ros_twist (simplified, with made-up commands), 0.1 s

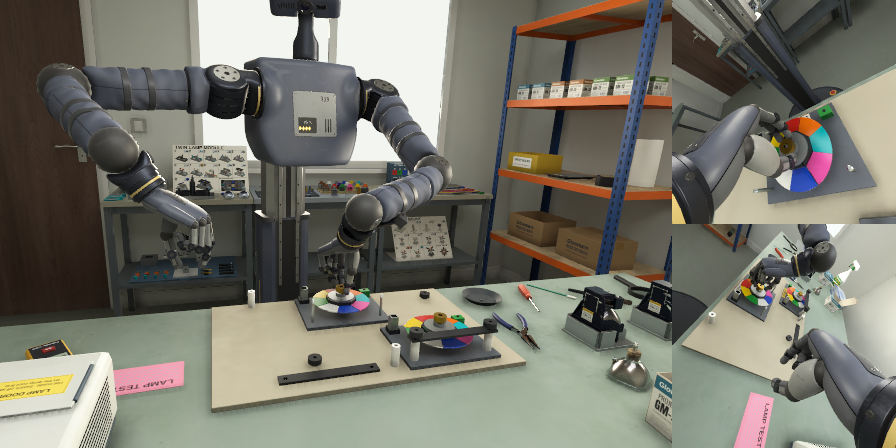R 401 -376 188, 0 0 -100, 34 94 0, 14, tips 15 27 124, 15 68 125, 6 44 74, -10 40 66, -21 39 60. L 373 -44 76, -1 0 -100, 100 -4 -1, 25, tips 16 -27 124, 24 -66 125, 5 -68 125, -10 -42 57, -22 -41 52. Base. Camera 1148 -489 444, -85 47 -24, 47 88 3

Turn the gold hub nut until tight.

right_twist: {linear: {x: 0.000, y: 0.000, z: 0.000}, angular: {x: 0.00, y: 0.00, z: 0.00}}
right_gripper: {position: 0.014}
right_thumb: {thumb_x: 0.000, thumb_y: 0.000, thumb_z: 0.000}
right_index: {index_x: 0.000, index_y: 0.000, index_z: 0.000}
right_middle: {middle_x: 0.000, middle_y: 0.000, middle_z: 0.000}
right_ring: {ring_x: 0.000, ring_y: 0.000, ring_z: 0.000}
right_little: {little_x: 0.000, little_y: 0.000, little_z: 0.000}
left_twist: {linear: {x: -0.008, y: -0.002, z: -0.001}, angular: {x: 0.02, y: -0.04, z: 1.99}}
left_gripper: {position: 0.026}
left_thumb: {thumb_x: 0.000, thumb_y: 0.000, thumb_z: 0.000}
left_index: {index_x: 0.000, index_y: 0.000, index_z: 0.000}
left_middle: {middle_x: 0.000, middle_y: 0.000, middle_z: 0.000}
left_ring: {ring_x: 0.000, ring_y: 0.000, ring_z: 0.000}
left_little: {little_x: 0.005, little_y: 0.006, little_z: 0.017}
cmd_vel: {linear: {x: 0.000, y: 0.000}, angular: {z: 0.00}}
